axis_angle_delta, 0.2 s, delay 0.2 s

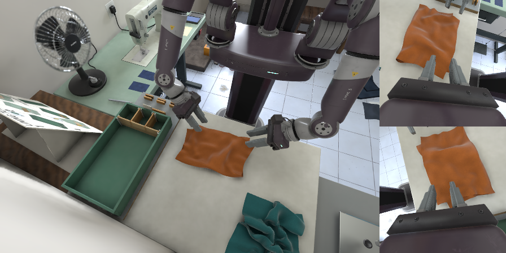R 447 -124 66, 9 59 -80, 99 -14 1, 35. L 437 66 63, 11 -73 -68, -99 -13 -2, 35. Base. Camera 814 15 657, -49 -25 -84, -39 92 -4

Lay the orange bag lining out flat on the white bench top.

right position: -1.8 0.0 0.1; rotation: 0.23 0.02 0.97 5.8
left position: -0.2 0.3 0.1; rotation: 0.02 0.09 -1.00 6.4
base: 0.0 0.0 0.0
